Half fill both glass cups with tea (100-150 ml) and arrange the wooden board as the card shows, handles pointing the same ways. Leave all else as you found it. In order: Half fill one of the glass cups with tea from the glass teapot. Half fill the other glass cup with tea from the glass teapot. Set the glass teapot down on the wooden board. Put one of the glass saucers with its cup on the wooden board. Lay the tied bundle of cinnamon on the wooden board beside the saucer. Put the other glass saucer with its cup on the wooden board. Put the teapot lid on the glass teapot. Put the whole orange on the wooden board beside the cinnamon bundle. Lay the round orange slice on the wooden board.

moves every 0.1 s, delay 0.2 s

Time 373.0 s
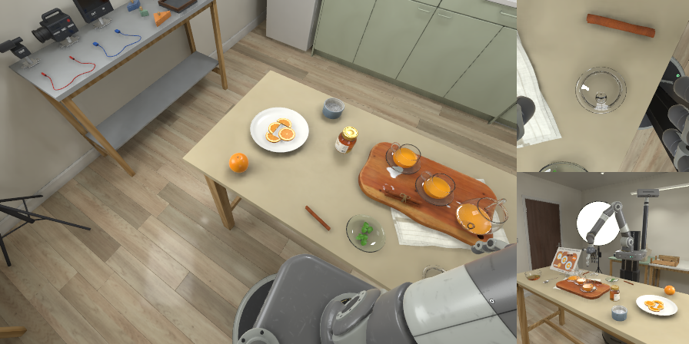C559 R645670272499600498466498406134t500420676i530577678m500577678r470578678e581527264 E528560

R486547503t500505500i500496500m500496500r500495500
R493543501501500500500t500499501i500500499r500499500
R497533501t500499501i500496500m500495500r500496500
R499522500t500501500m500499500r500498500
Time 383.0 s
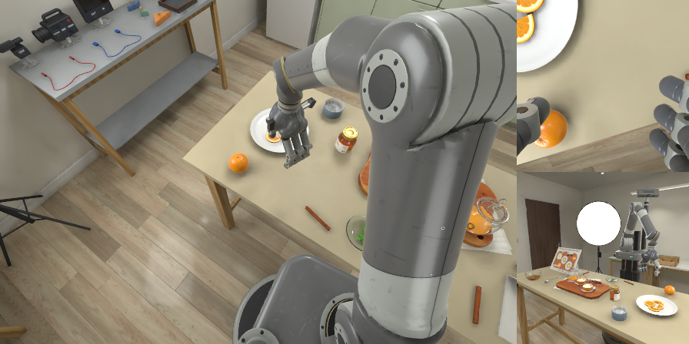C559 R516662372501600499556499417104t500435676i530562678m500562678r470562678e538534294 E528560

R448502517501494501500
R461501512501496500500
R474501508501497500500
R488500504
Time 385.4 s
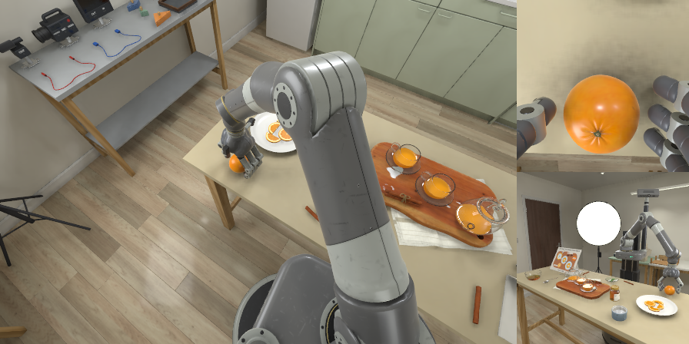C559 R481694376499600500582501443092t500441676i530556678m500556678r470556678e519558314 E528560

Rt500511500i500488500m500488500r500488500
Rt500511500i500488500m500488500r500488500
Rt500499500i500488500m500501500r500488500
Ri500488500m500501500r500488500
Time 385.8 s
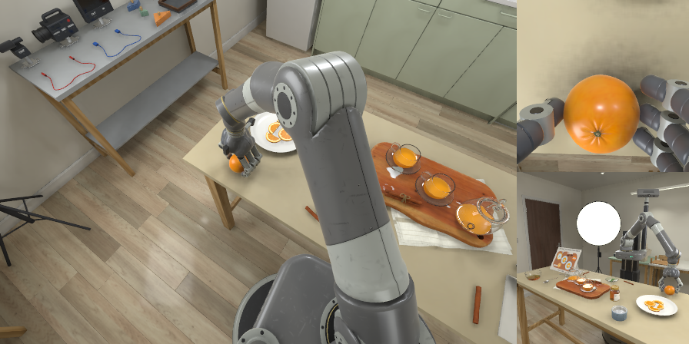C559 R481694376499600500582501443070t500452676i530542678m500545678r470542678e519558314 E528560

Rt500504499i500502499m500497499r500501499
Rt500510498i500503499m500495499r500502499
Rt500513498i500502499m500494499r500501499
Rt500511499r500498500
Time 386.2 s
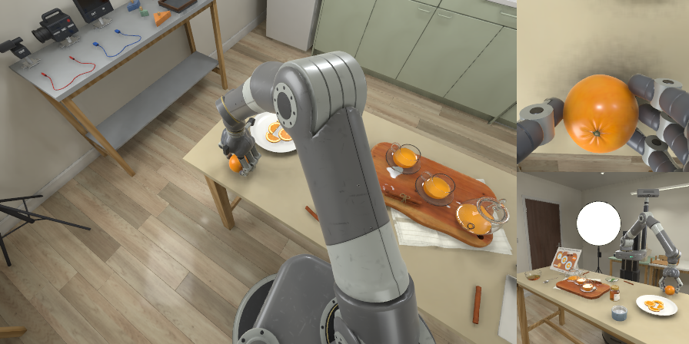C559 R481694376499600500582501443070t500452676i530534678m500544678r470536678e519558314 E528560

Rt500510499i500498500m500491499r500495499
Ri500498500m500490499
Ri500498500m500489499r500494499
Rt500509499
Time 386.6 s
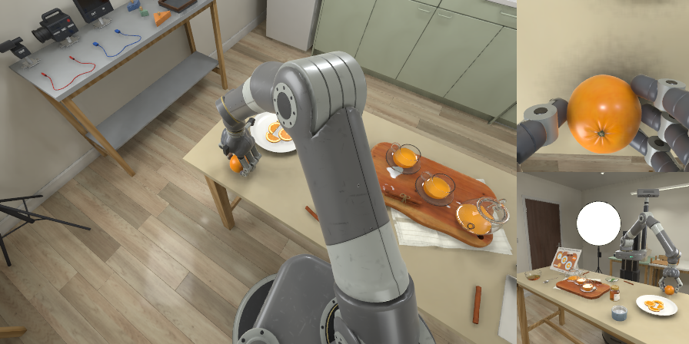C559 R481694376499600500582501443067t500456675i530534677m500546678r470537678e519558314 E528560

R500499500e503500501
R500494500e504498500
R501487500
R506479499500499500500
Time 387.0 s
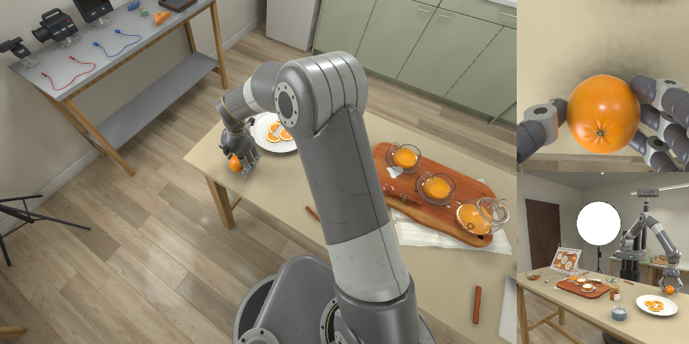C559 R481694376499600500582501443066t500455675i530533677m500545678r470536678e520558315 E528560

R514473498500497500500
R532474496500493500500
R549478494500488500500
R561483492499486500500
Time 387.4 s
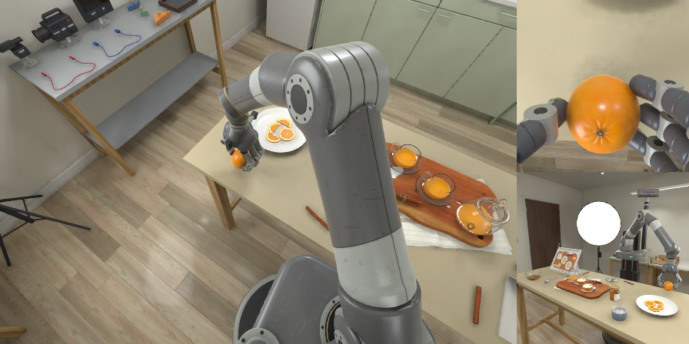C559 R485684376499600500584501446066t500455676i530533677m500544678r470536678e523552311 E528560

R566488492499485500500
R568492492499485500500e540486489
R568494491499484499500e539488489
R568495491500484499500
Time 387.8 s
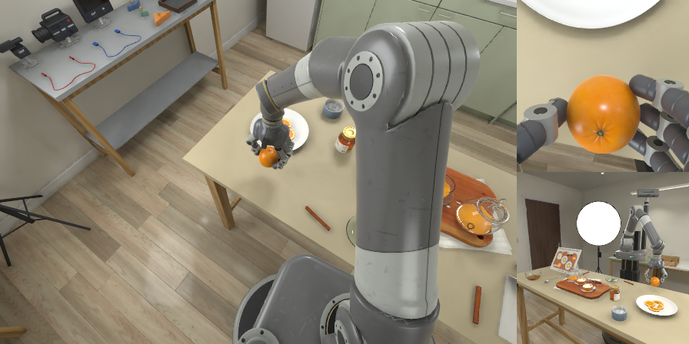C559 R512678373499600500594501466066t500455676i530533677m500544678r470536678e538543306 E528560

R567495491500485500500
R567496491499485500500
R568497492499485500500
R568497492499484499500
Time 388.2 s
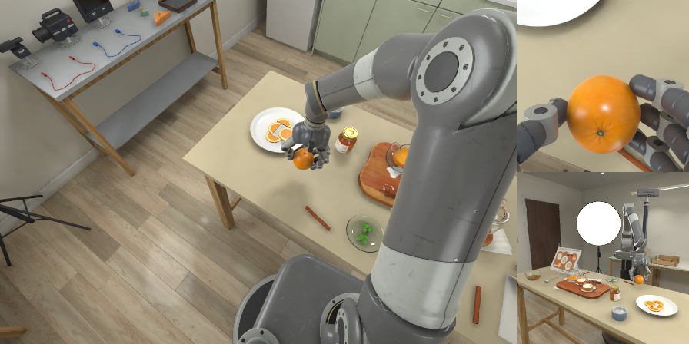C559 R539676369499600500599501487066t500455676i530533677m500544678r470536678e555538300 E528560

R567497491500484499500
R567498491500485500500e534502489
R567499492500485500500e535505490
R568503492500485499500
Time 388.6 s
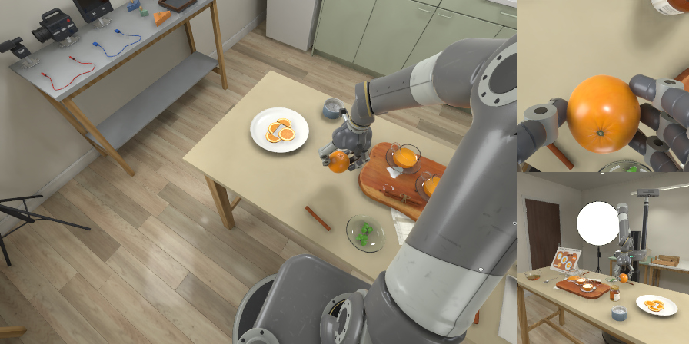C559 R572675365499600500599501514066t500455676i530533677m500544678r470536678e569537295 E528560

R565507491500485499500
R554513493500487500500
R541519495500491500500
R522521497500495499500
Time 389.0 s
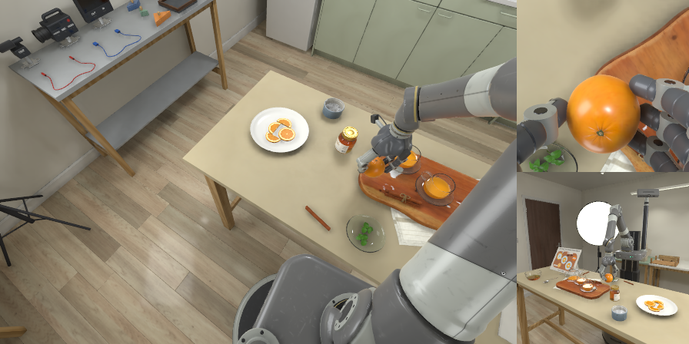C559 R602677362500600500593500536066t500455676i530533677m500544678r470536678e584540292 E528560

R507518499
R499514500
R498509500
R500504500
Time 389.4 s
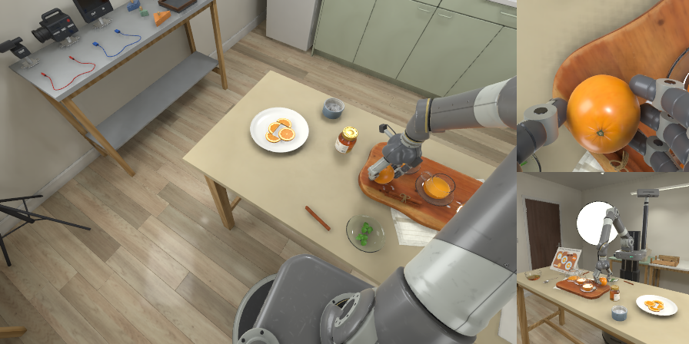C559 R610686361500600499590501543066t500455676i530533677m500544678r470536678e592546294 E528560

hold
hold
hold
hold
R500500500t500505500m500495500r500498500
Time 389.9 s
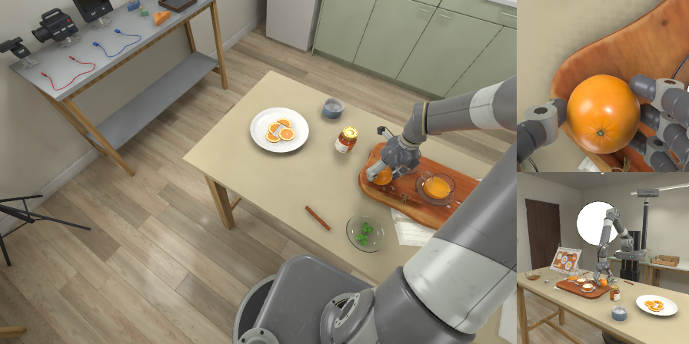C559 R610688361500600499591500542066t500455676i530533677m500544678r470536678e592547296 E528560

Rt500499500m500499500r500499500
Rt500499500i500502500m500501500r500501500
Rt500498500i500503500m500503500r500503500
Rt500497500i500505500m500504500r500504500
Rt500492500i500513501m500508500r500513500
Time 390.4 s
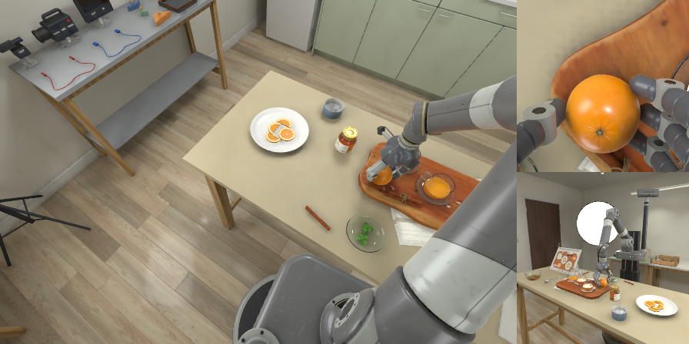C559 R610688361500600500591500542069t500453676i530534677m500546678r470537678e592547296 E528560

Rt500488500i500518501m500510500r500516500
Rt500492500m500506500
Rt500496500m500501500
hold
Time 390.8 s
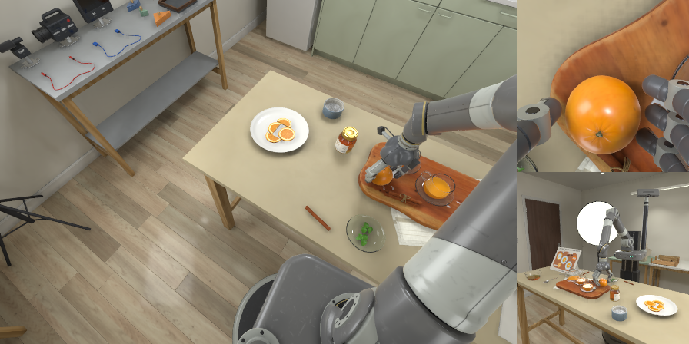C559 R610688361500600500591500542083t500447676i530546678m500553678r470548678e592547296 E528560

R500494499
R500484499i500501500
R499473500
R498465501500499500500
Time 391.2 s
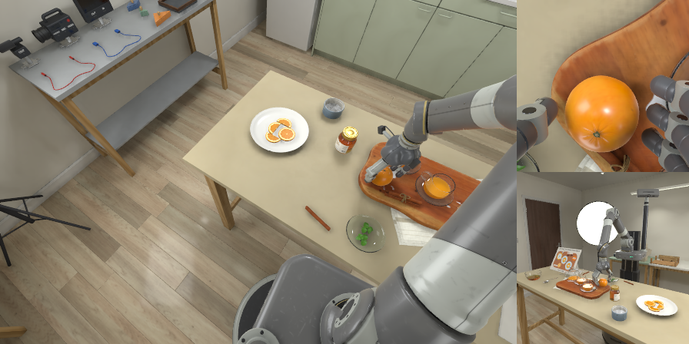C559 R610686361500600499591500542088t500443676i530554678m500555678r470554678e591547295 E528560

R490464508500498500500e491487488
R475471518500496501500
R461480528499494500500
R449487536499493500500
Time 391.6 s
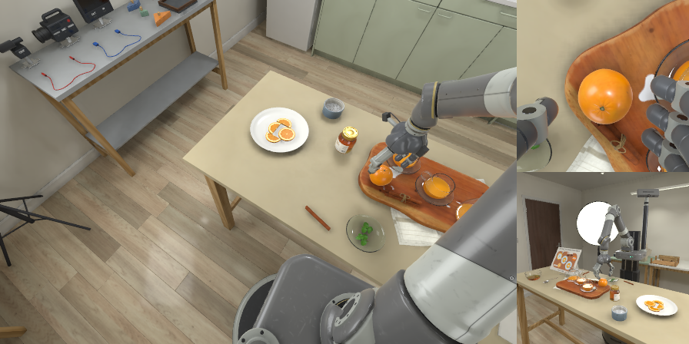C559 R607671364500600500590500544088t500443676i530554678m500555678r470554678e587540290 E528560

R444492539500492500500
R444495539500491500500
R444497539500492500500
R443499540500492500500
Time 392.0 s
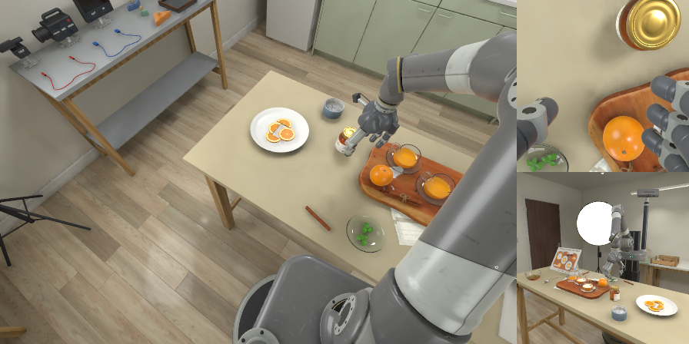C559 R584666379500600500584500554088t500443676i530554678m500555678r470554678e580541296 E528560

R443500540501491500500e481519529
R444500540501491500500e480522529
R445500539501492500500e476525529
R443501540501492500500e472528529
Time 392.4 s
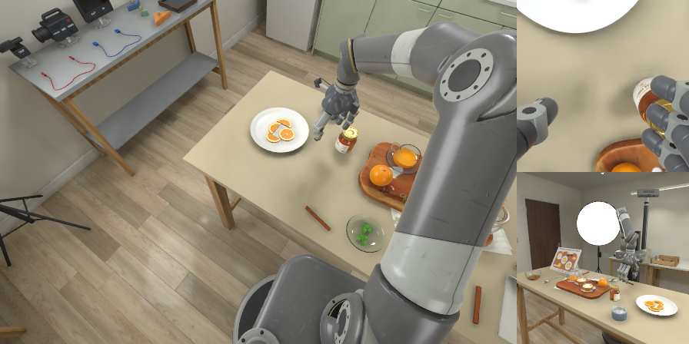C559 R559666396501600499576500565088t500443676i530554678m500555678r470554678e571548309 E528560

R445501538501492500500e471530528
R451500534501492500500e471531524
R461500527501494500500e474528519
R472500520502496500500e481521513
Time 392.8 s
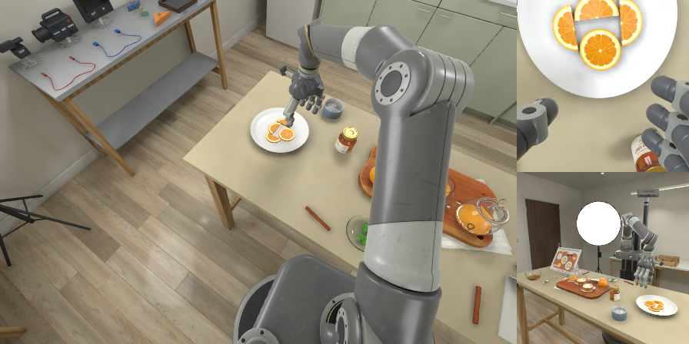C559 R534666413501600499568500574088t500443676i530554678m500555678r470554678e558561322 E528560

R484500512502497500500
hold
hold
hold
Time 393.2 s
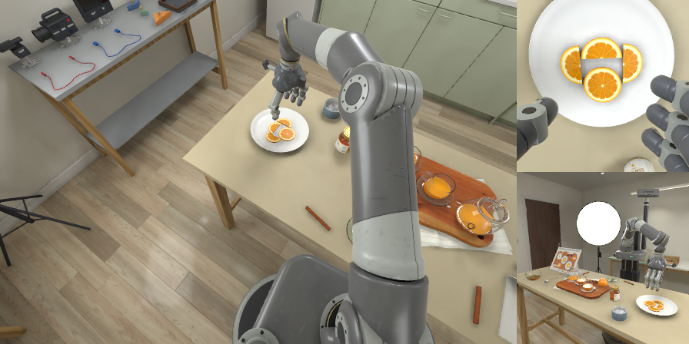C559 R523666421501600500563499578088t500443676i530554678m500555678r470554678e549571328 E528560

hold
Rt500498500i500504500m500502500r500504501
R500499500t500489503i500516500m500510502r500516500
Rt500477503i500542496m500523502r500542496
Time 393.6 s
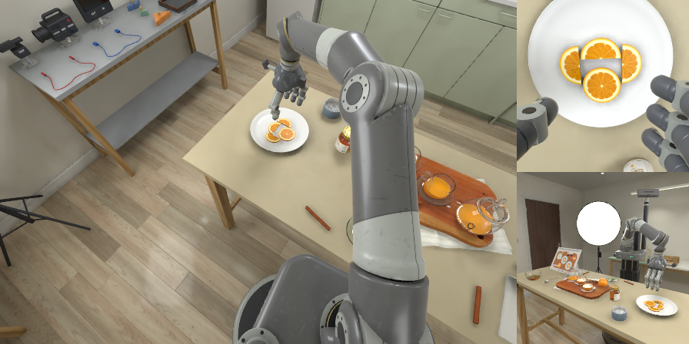C559 R524666421501600501563499578088t500443676i530554678m500555678r470554678e549571328 E528560

Rt500474501i500555486m500527500r500553488
Rt500478499i500545483m500524498r500546482
Rt500487498i500527485r500524486
Rt500491497i500515489r500515488
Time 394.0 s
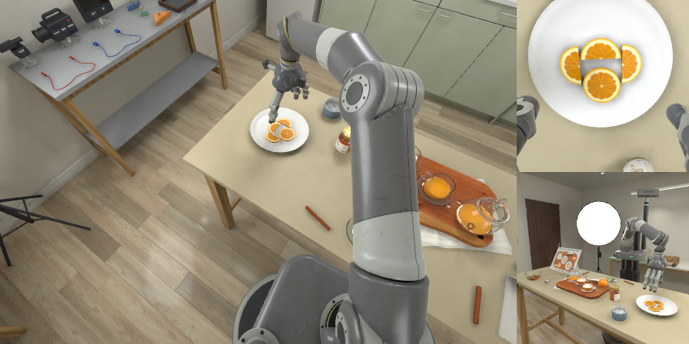C559 R524665421501600501563499578138t500419679i530604671m500580680r470604672e549571328 E528560

Ri500507494
hold
R501503499t500507500m500492500
R504508498500499500500t500512500m500488500
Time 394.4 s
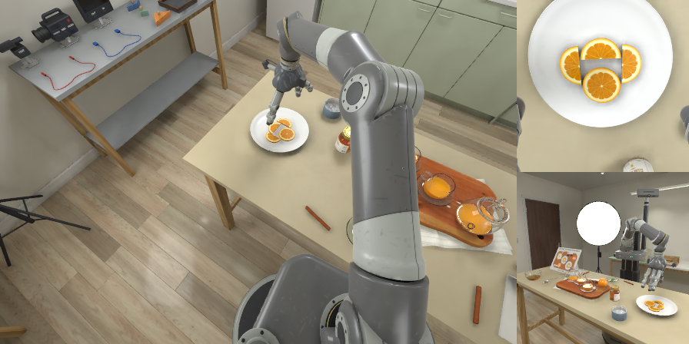C559 R524665421501600501563499578152t500409676i530624658m500590678r470623658e549571328 E528560

R507515497500498500500t500512500m500490499
R509521495500498500500t500509499m500491499
R510528494500497500500t500507499m500490499
R511535493500496500500t500506500m500489500
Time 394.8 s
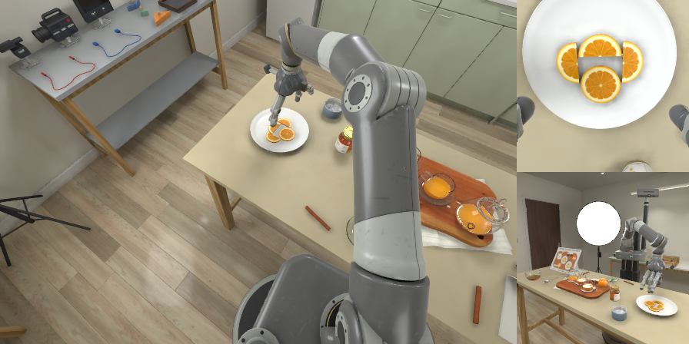C559 R526670420501600501562499579134t500421676i530625657m500578678r470624657e550571328 E528560

R510537494500497500500t500506500m500488500
R507535496t500507500m500488500
R504528498500499500500t500508500m500488500
R502521499t500508500m500489500
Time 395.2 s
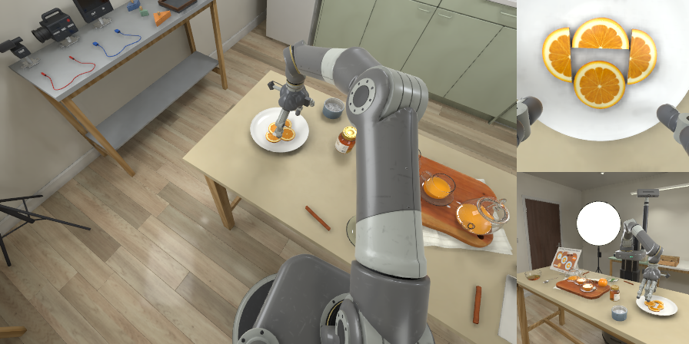C559 R530685417501600501558499581112t500428676i530625657m500563678r470624657e554575330 E528560

R501515500t500508500m500495500
R500512499t500509500m500496500
R500508500t500509500
R500506500t500505500m500499500
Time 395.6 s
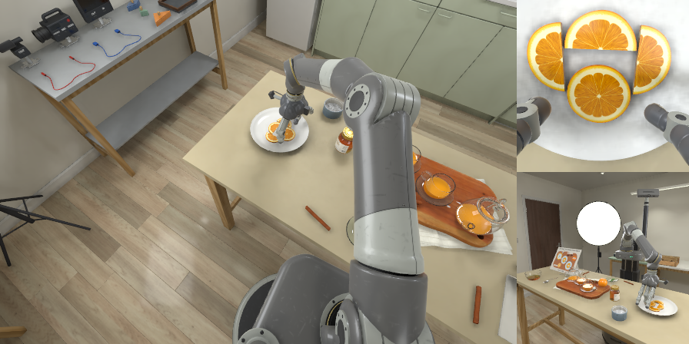C559 R531695417501600500557499582093t500437676i530625657m500553678r470624657e554580332 E528560

R500504500t500500499i500499501m500494500r500499502
Rt500500499i500501500m500499500r500501500
Rt500503500
Rt500505500m500502500
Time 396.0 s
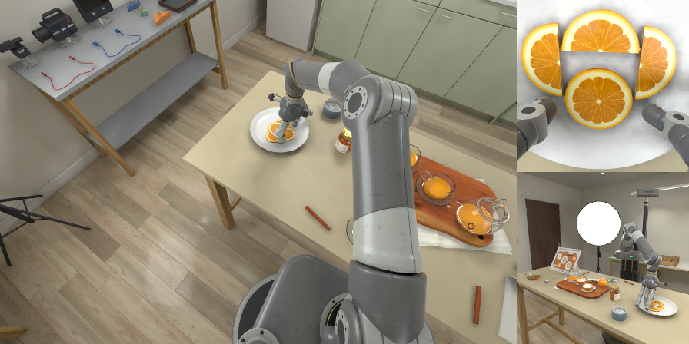C559 R531697417501600500557499582083t500442676i530624657m500549678r470625657e554581333 E528560

Rt500503500i500499501m500496500r500499501
Rt500505500m500495500
Rt500505500m500495500
Rt500505500m500495500
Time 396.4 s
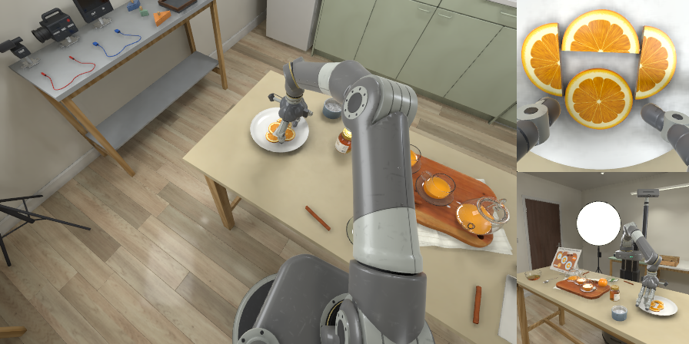C559 R531697417501600501557499582079t500445676i530624658m500548678r470625657e554581333 E528560

Rt500505500m500495500
Rt500505500m500495500
Rt500505500m500495500
Rt500505500m500495500
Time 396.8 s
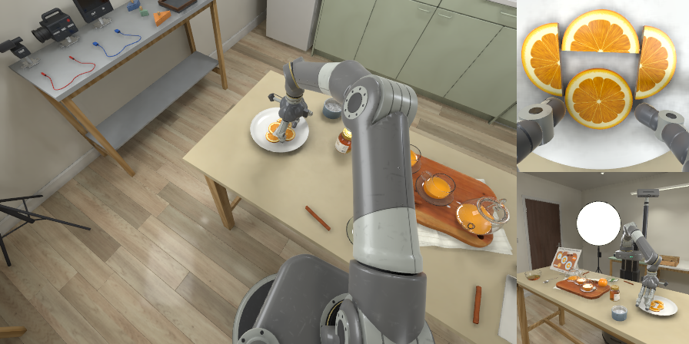C559 R531697417501600501557499582068t500451676i530624658m500542678r470624657e554581333 E528560

Rt500505500m500495500
Rt500505500m500495500
Rt500505500m500495500
Rt500505500m500495500
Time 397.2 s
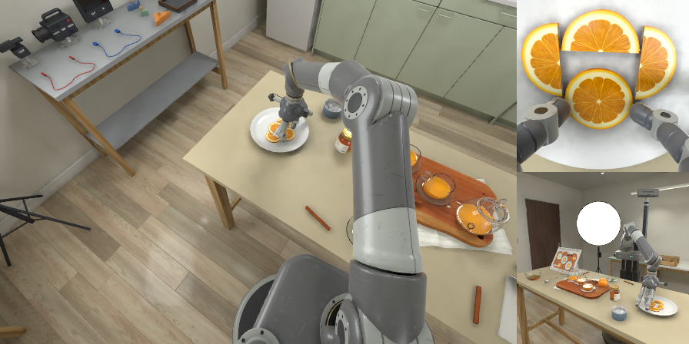C559 R531697417501600501557499582057t500456676i530624658m500536678r470624657e554581333 E528560

Rt500505500m500495500
Rt500505500m500495500
Rt500505500m500500499
Rt500505500m500501500
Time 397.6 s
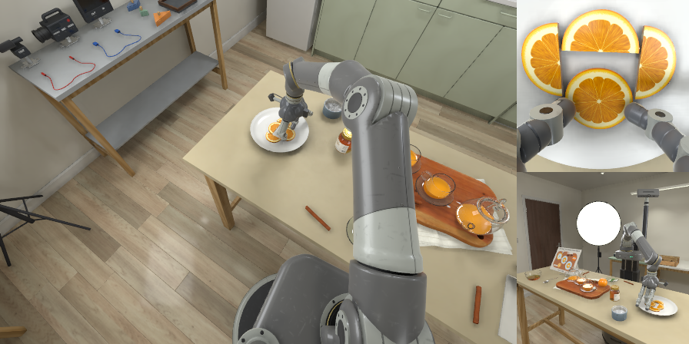C559 R531697417501600501557499582047t500461676i530624658m500531678r470624657e554581333 E528560

Rt500501499m500497499
Rt500503499i500499501m500491498r500498501
Rt500506499i500494505m500486497r500494505
Rt500507499i500490508r500493506
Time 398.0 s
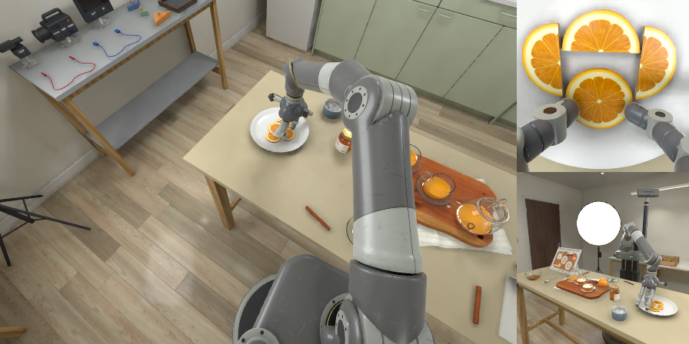C559 R531697417501600500557499582044t500464676i530624658m500531678r470624657e554581333 E528560

Rr500492506
Ri500492506r500492506
Ri500492505r500492506
Ri500492505r500492505
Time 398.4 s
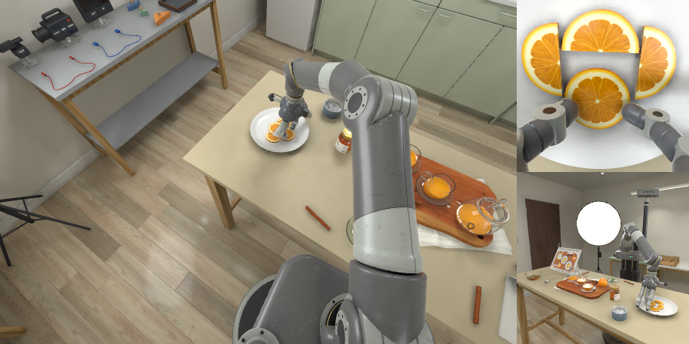C559 R531697417501600500557499582042t500464676i530615665m500529678r470615665e554581333 E528560

R500497500i500492505r500492505
R500491500i500492505r500493504
R501481500i500492504r500493504
R501471500
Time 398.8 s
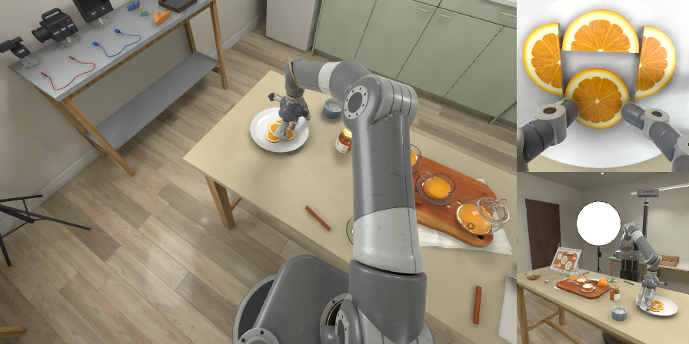C559 R531696417501600500557499582041t500464676i530605671m500529678r470606671e554581332 E528560

R503461499i500496502r500495502e506480491
R508453496i500496502
R520451492r500497501
R534456487r500497501
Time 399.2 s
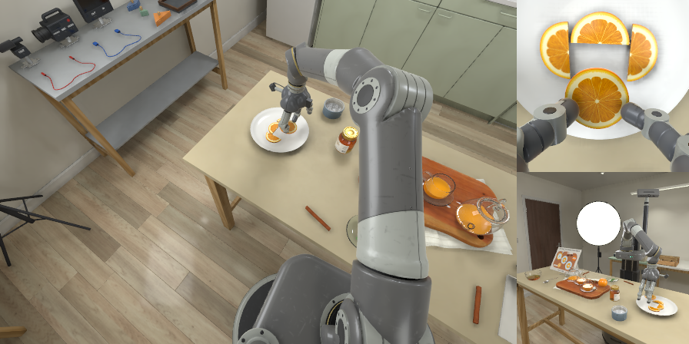C559 R532682416501600501557499582041t500464676i530598675m500528678r470598675e555574329 E528560

R546466483
R553475480
R557483478
R558489478
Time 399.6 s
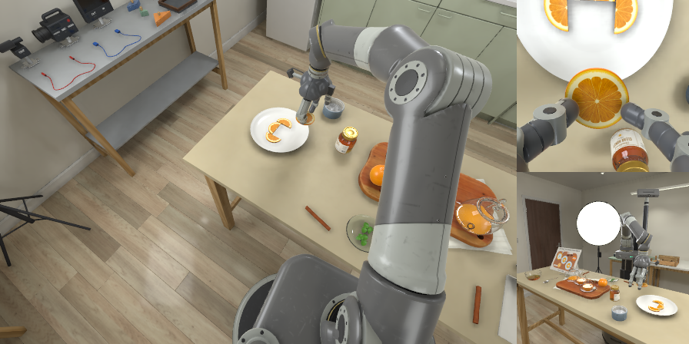C559 R548665410501600501557498582041t500464676i530595676m500528678r470595676e563560321 E528560

R559494478
R559498478e528491480
R559499478
R559499478
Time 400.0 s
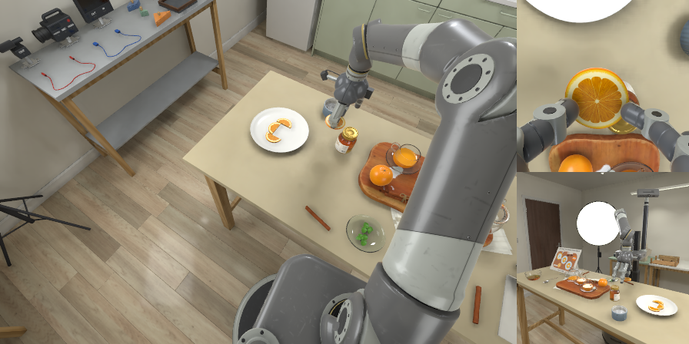C559 R574660401501600501557498582041t500464676i530595676m500528678r470595676e574552311 E528560

R559500478
R558500478
R558500477
R559500477
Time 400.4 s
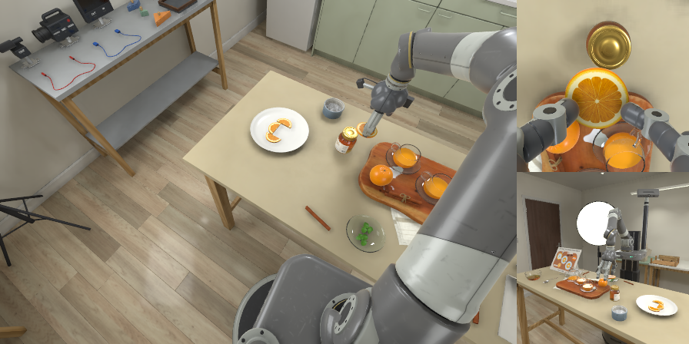C559 R600660391501600501557499582041t500464676i530595676m500528678r470595676e585549303 E528560

R559500478e525504485
R558500478
R559501478
R558501478
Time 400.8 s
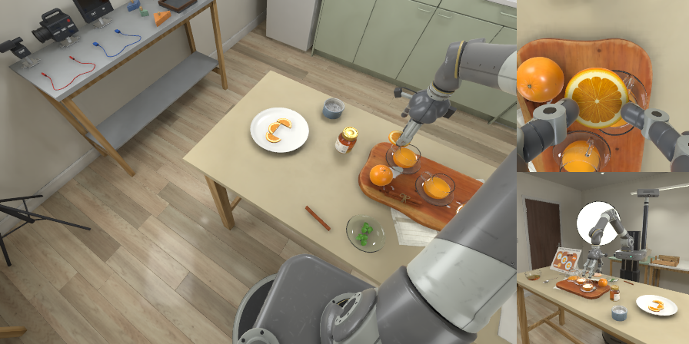C559 R626660382501600501557499582041t500464676i530595676m500528678r470595676e596550296 E528560

R558502478
R558505478
R557510479
R556516479
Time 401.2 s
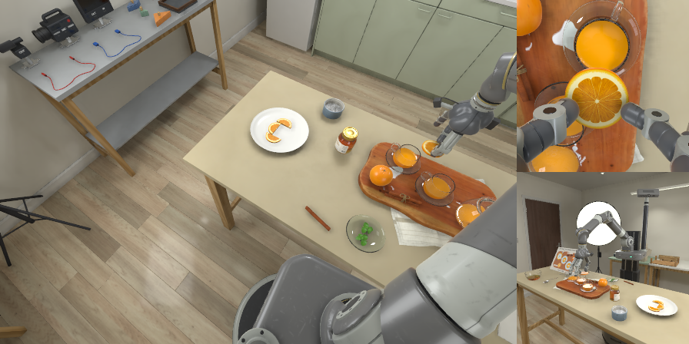C559 R652661372501600501557499582041t500464676i530595676m500528678r470595676e605555292 E528560

R552524480e527529495
R546533482
R536540487
R521544493
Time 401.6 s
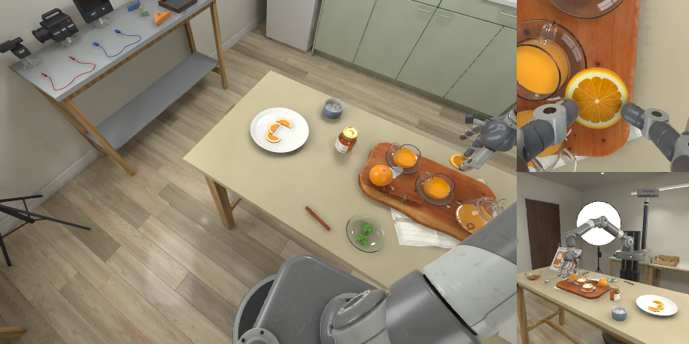C559 R676670363501600500557500582041t500464676i530595676m500528678r470595676e617565290 E528560

R509540497
R502530499
R499520500
R499513501
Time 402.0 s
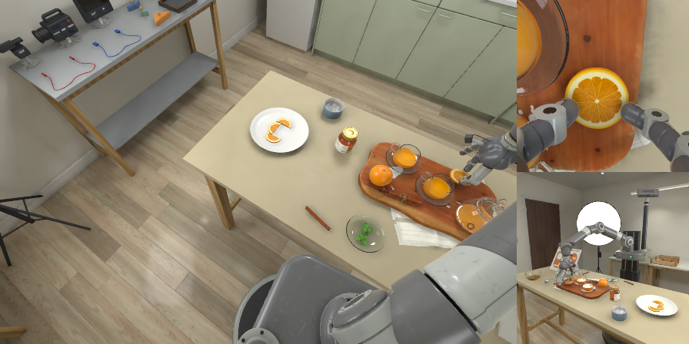C559 R685688360501600500557500582041t500464676i530595676m500528678r470595676e624579291 E528560

R499508501
hold
hold
hold
